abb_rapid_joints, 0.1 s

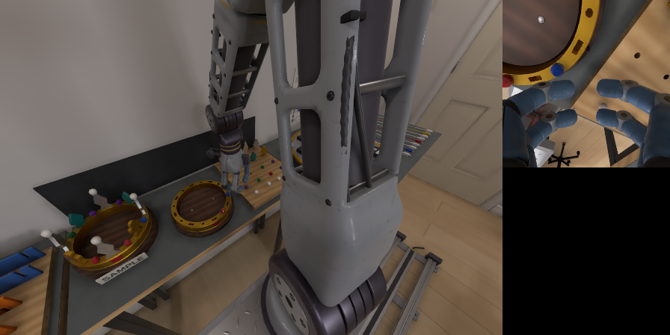R joints 9 12 133 -6 39 52, 652 -73 55, -8 -6 -99, 56 -83 0, 21, tips 18 -19 130, 18 19 130, -18 18 130, -18 -18 130. Torso joints 344. Camera 301 139 487, 60 -46 -65, -61 -79 0
MoveAbsJ [9.1,12.1,133.5,-6.3,38.8,51.9], vmax, fine, tool0;
g_MoveTo 21.2;
Set_thumb [18.4,-18.6,130.3];
Set_index [18.4,18.6,130.4];
Set_middle [-18.4,18.3,130.4];
Set_ring [-18.4,-18.2,130.4];
Set_torso [344.2];

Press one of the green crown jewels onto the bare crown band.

MoveAbsJ [11.0,13.1,132.5,-8.4,37.4,35.1], vmax, fine, tool0;
g_MoveTo 21.0;
Set_thumb [18.4,-18.9,130.7];
Set_index [18.4,19.1,130.5];
Set_middle [-18.4,19.0,130.3];
Set_ring [-18.4,-18.9,130.3];
